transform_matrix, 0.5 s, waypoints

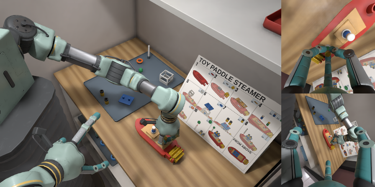R 368 -37 327, 7 84 -53, 96 8 26, 142, tips 0 -82 147, 71 41 147, -71 41 147. L 567 179 69, -2 1 -100, -67 74 2, 9, tips 0 11 147, 11 -7 146, -11 -7 146. Base. Camera 597 -318 881, -17 65 -74, 97 24 -1
right matrix: -0.260 0.963 0.073 0.368 0.531 0.080 0.844 -0.037 0.807 0.258 -0.532 0.327; gripper: 0.142; thumb: 0.000 -0.082 0.147; index: 0.071 0.041 0.147; middle: -0.071 0.041 0.147
left matrix: -0.743 -0.669 -0.020 0.567 -0.669 0.743 0.007 0.179 0.010 0.019 -1.000 0.069; gripper: 0.009; thumb: 0.000 0.011 0.147; index: 0.011 -0.007 0.146; middle: -0.011 -0.007 0.146
base: 0.000 0.000 0.000

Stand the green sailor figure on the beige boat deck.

right matrix: -0.260 0.963 0.073 0.368 0.533 0.080 0.843 -0.037 0.805 0.258 -0.534 0.327
left matrix: -0.743 -0.669 -0.020 0.567 -0.670 0.743 0.006 0.180 0.011 0.018 -1.000 0.067; gripper: 0.000; thumb: 0.000 0.013 0.146; middle: -0.012 -0.007 0.146
